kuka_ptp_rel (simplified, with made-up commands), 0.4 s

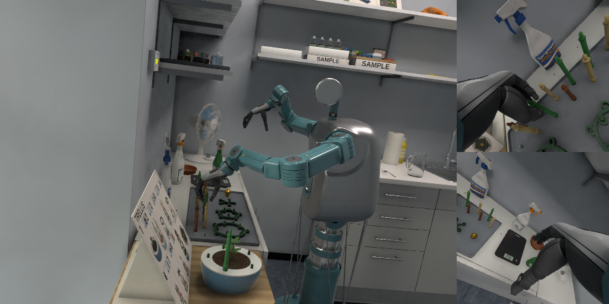R joints 86 66 -36 132 81 -107 55, 411 -290 347, 0 0 -100, 100 0 0, 96, tips 15 -12 123, 21 106 124, 4 106 125. L joints 78 54 -79 106 43 -67 63, 568 259 107, 3 0 -100, -100 -7 -3, 21, tips 15 -28 124, 21 -65 126, 4 -64 125. Torso joints 283. Base. Camera 408 1713 607, 6 -98 -20, -99 -9 12

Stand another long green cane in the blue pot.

L: GRIP(7.1)
L: SET_thumb({thumb_x 1.1, thumb_y -7.2, thumb_z 0.3})
L: SET_index({index_x 0.4, index_y 4.5, index_z 0.1})
L: SET_middle({middle_x 0.0, middle_y 6.2, middle_z -1.0})
